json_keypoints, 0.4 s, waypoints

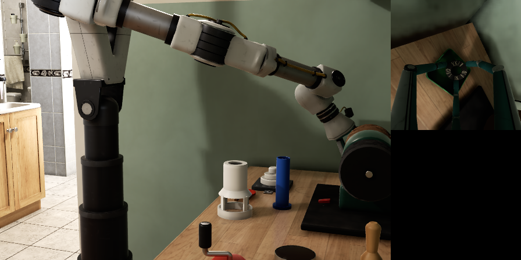R 737 254 35, 59 17 -79, 51 -83 21, 56, tips 0 -33 198, 30 18 199, -30 19 200. Camera 770 -1193 384, -37 92 -16, 93 37 0
{"arm": {"points": [666.6, 234.2, 129.8, 718.0, 286.1, 27.4, 756.9, 222.7, 42.9], "thumb": [0.0, -32.5, 198.1], "index": [30.0, 18.2, 199.2], "middle": [-30.2, 18.6, 199.6]}}

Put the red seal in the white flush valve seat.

{"arm": {"points": [654.2, 231.7, 168.4, 700.0, 286.2, 63.5, 744.1, 219.5, 79.8], "thumb": [0.0, -36.2, 199.0], "index": [32.0, 19.2, 199.2], "middle": [-32.2, 19.6, 199.6]}}
